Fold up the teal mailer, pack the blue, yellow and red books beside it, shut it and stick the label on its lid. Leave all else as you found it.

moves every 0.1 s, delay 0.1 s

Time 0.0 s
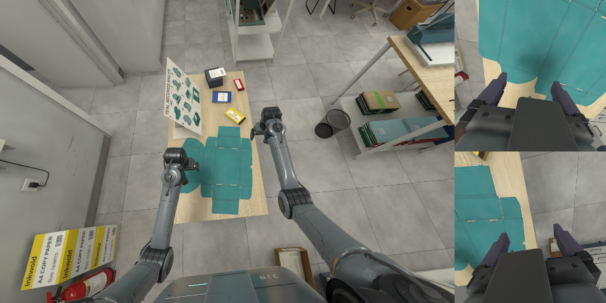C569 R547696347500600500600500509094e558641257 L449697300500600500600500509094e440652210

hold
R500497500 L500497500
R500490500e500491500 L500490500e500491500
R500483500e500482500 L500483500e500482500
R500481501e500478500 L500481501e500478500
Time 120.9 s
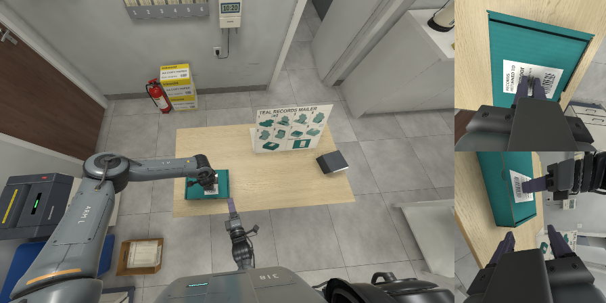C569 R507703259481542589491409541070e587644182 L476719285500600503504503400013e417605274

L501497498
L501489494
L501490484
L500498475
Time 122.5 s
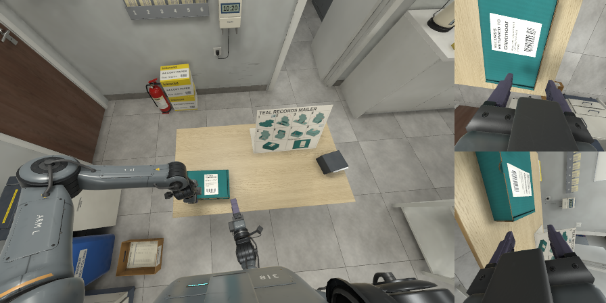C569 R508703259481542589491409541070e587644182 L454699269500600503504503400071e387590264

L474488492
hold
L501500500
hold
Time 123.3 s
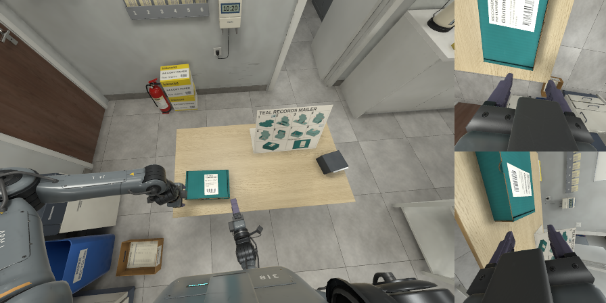C569 R508703259481542589491409541070e587644182 L445695267500600502504502400071e381587259

hold
hold
hold
hold
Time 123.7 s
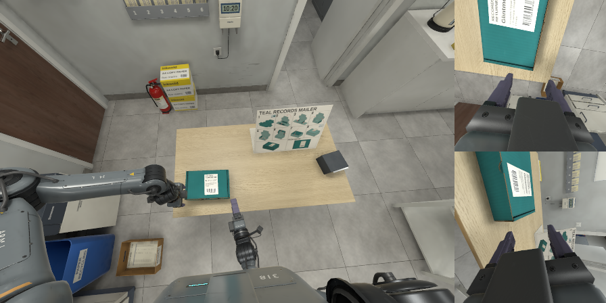C569 R508703259481542589491409541070e587644182 L445695267500600502504502400071e381587259

hold
hold
hold
hold
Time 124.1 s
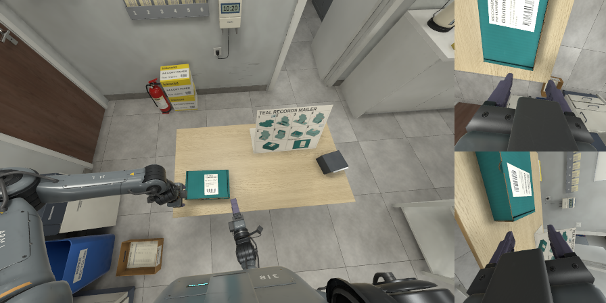C569 R508703259481542589491409541070e587644182 L445695267500600502504502400071e381587259

done
